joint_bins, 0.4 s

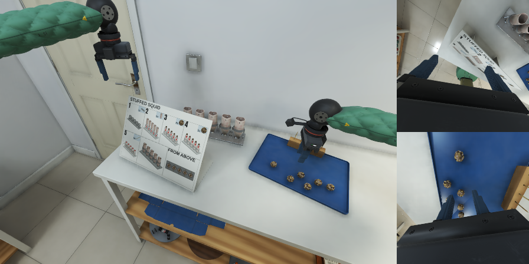R joints 78 73 -87 119 -97 84 -24, 637 -418 115, 0 0 -100, 94 -34 0, 42. L joints 105 50 -92 97 -80 98 -133, 805 297 375, 0 0 -100, 0 -100 0, 110. Torso joints 726. Base. Camera 149 -1 636, 77 0 -63, 0 -100 0

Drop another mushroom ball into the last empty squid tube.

122 136 117 129 119 113 123 98 127 128 128 127 128 127 128 255 129 128 128 128
